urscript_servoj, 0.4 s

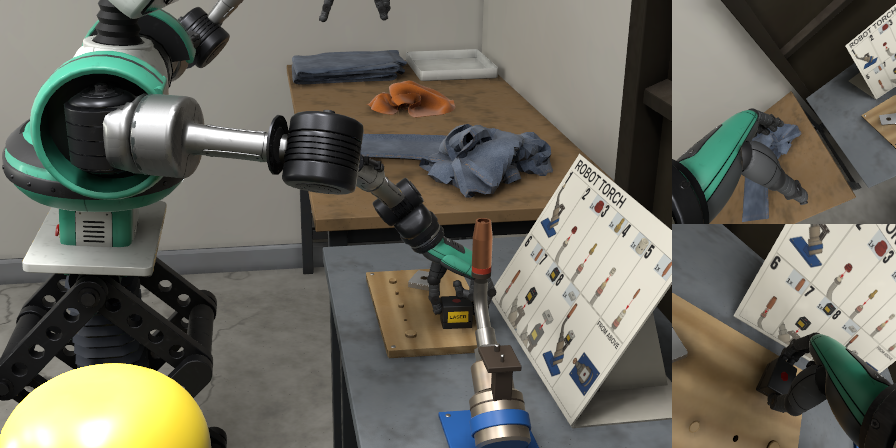R joints 95 22 -120 89 46 -55 96, 557 -46 49, -1 0 -100, 100 -7 -1, 47, tips 15 13 125, 24 75 125, 7 75 125, -10 41 66, -21 39 60. L joints 66 74 -13 107 79 -104 20, 433 401 463, 0 0 -100, -100 0 0, 96, tips 15 12 123, 21 -106 124, 4 -106 125, -13 -107 122, -28 -104 102. Torso joints 270. Base. Camera 243 -1446 777, 7 92 -38, 100 -9 -2
servoj([1.6557, 0.3769, -2.0976, 1.5567, 0.8040, -0.9653, 1.6761]) # right
rq_move(130) # right
set_thumb([0.015, 0.013, 0.125]) # right
set_index([0.024, 0.075, 0.125]) # right
set_middle([0.007, 0.075, 0.125]) # right
set_ring([-0.010, 0.041, 0.066]) # right
set_little([-0.021, 0.039, 0.060]) # right
servoj([1.1444, 1.2940, -0.2238, 1.8648, 1.3784, -1.8198, 0.3573]) # left
rq_move(0) # left
set_thumb([0.015, 0.012, 0.123]) # left
set_index([0.021, -0.106, 0.124]) # left
set_middle([0.004, -0.106, 0.125]) # left
set_ring([-0.013, -0.107, 0.122]) # left
set_little([-0.028, -0.104, 0.102]) # left
set_torso([0.270])
set_base([0.000, 0.000, 0.0000])

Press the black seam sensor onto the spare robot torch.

servoj([1.7091, 0.3855, -2.1074, 1.5931, 0.8417, -0.9753, 1.6733]) # right
rq_move(176) # right
set_thumb([0.017, 0.042, 0.119]) # right
set_index([0.023, 0.061, 0.122]) # right
set_middle([0.006, 0.061, 0.121]) # right
set_ring([-0.010, 0.041, 0.061]) # right
set_little([-0.020, 0.040, 0.054]) # right
servoj([1.1571, 1.2896, -0.2260, 1.8620, 1.3770, -1.8284, 0.3566]) # left
set_torso([0.268])
set_base([0.000, 0.000, 0.0001])
